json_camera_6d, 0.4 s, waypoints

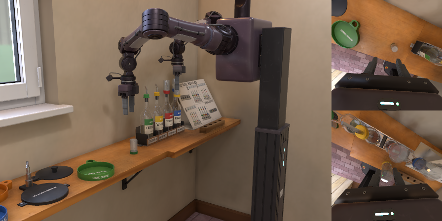R 61 -126 1773, 0 98 20, 3 -20 98, 35. L -164 1 1463, 0 98 20, 31 -19 93, 54. Base. Camera 496, 0 -98 -19
{"right": {"position": [0.061, -0.126, 1.773], "rotation": [-1.000, -0.003, 0.025, 0.026, -0.197, 0.980], "gripper": 0.035}, "left": {"position": [-0.164, 0.001, 1.463], "rotation": [-0.950, -0.059, 0.307, 0.312, -0.187, 0.931], "gripper": 0.054}, "base": [0.000, 0.000, 0.000]}

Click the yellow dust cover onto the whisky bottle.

{"right": {"position": [0.004, -0.197, 1.730], "rotation": [-1.000, -0.002, 0.026, 0.025, -0.196, 0.980], "gripper": 0.000}, "left": {"position": [-0.165, 0.001, 1.463], "rotation": [-0.950, -0.059, 0.306, 0.312, -0.188, 0.931], "gripper": 0.054}, "base": [0.000, 0.000, 0.000]}
